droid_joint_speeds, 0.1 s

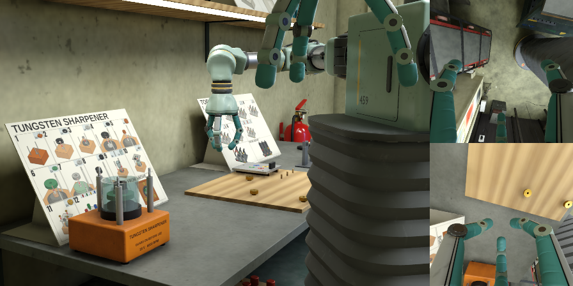R joints 90 98 -92 115 -124 107 37, 296 -531 165, 0 1 -100, -58 81 0, 36, tips 0 -26 146, 22 13 147, -22 13 147. L joints -11 125 28 117 -86 105 -85, 345 357 387, 0 0 -100, 0 -100 0, 142, tips 0 82 147, 71 -41 147, -71 -41 147. Torso joints 447. Base. Camera 537 852 397, -16 -97 -16, -99 16 0

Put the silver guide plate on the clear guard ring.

[-0.16, 0.42, 0.04, -0.34, 0.12, -0.18, -0.87, 0.74, 0.000, 0.000, 0.000, 0.000, 0.000, 0.000, 0.000, 0.000, 0.000, 0.00, 0.00, 0.00, -0.01, 0.00, 0.00, -0.01, 0.00, 0.000, 0.000, 0.000, 0.000, 0.000, 0.000, 0.000, 0.000, 0.000, -0.002, 0.000, 0.000, 0.00]
